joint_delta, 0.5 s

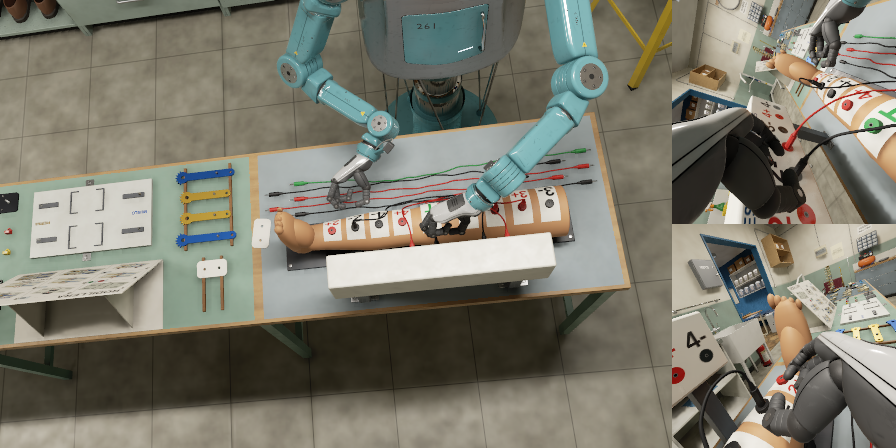R joints 9 29 -43 111 -48 -87 155, 477 -275 151, 90 0 -43, 4 -100 9, 11, tips 18 28 107, 18 66 108, 6 43 72. L joints 72 10 -69 64 80 -46 -53, 597 -62 232, 41 -15 -90, -1 99 -17, 12, tips 18 -28 107, 17 -66 108, 6 -43 72. Torso joints 390. Base. Camera 1070 -141 1808, -32 -10 -94, 8 99 -13

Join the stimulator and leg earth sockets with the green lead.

R450639504620592512339495t500505499i501496499m500500501 L466694482841260450893488t500493497i501507498m500500502
